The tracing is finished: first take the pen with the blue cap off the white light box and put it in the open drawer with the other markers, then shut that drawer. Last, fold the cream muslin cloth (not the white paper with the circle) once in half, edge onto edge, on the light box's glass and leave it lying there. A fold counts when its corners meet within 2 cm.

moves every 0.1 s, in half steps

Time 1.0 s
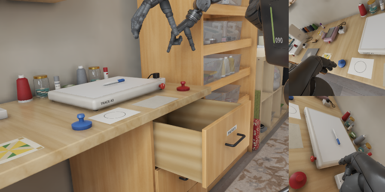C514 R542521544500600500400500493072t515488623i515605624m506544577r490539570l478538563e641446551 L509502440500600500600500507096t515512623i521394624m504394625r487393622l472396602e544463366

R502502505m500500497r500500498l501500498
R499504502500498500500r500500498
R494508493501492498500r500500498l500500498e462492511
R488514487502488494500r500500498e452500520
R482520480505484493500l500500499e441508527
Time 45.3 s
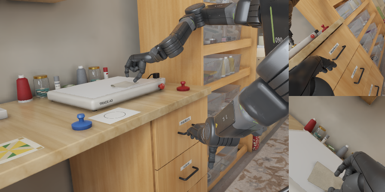C514 R486545514459588523424453544014t515526625i515568625m507543574r490541566l479539560e567486558 L545595435497591542506542409096t515512623i521394624m504394625r488393621l472395602e556516334

R526442471
R525432467e469464473
R524430464
R522440470
R517454479
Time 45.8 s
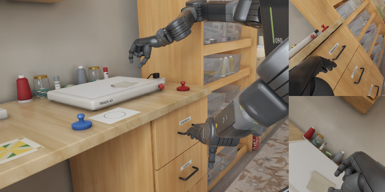C514 R491528506458588523424453544014t515526625i515568625m507543574r490541566l479539560e566480557 L544595435497591542506542409096t515512623i521394624m504394625r488393621l472395602e556516333

R511476489
R505490498
hold
hold
hold
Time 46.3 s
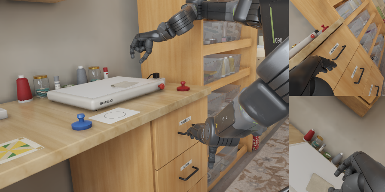C514 R493525504459588523423453544014t515526625i515568625m507543574r490541566l479539560e565479556 L544595435497591542506542409096t515512623i521394624m504394625r488393621l472395602e556516334

hold
hold
hold
hold
hold
